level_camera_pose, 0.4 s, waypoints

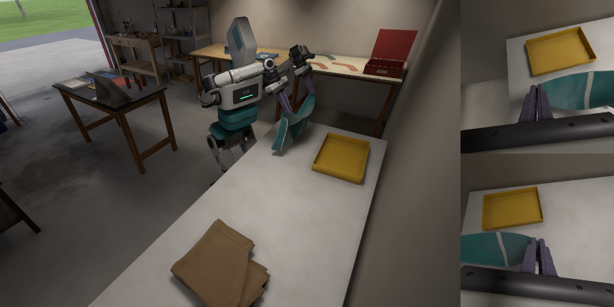R 283 561 1089, 43 85 -31, -73 13 -67, 7. L 477 561 1319, 43 85 -31, -61 2 -79, 4. Base. Camera 872, -3 61 79, 100 5 0
R571640522543585469427513433007 L619640580543585469439502421004 B500500500

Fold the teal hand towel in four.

R571640523543585469427513433000 L619641580543585470440503420000
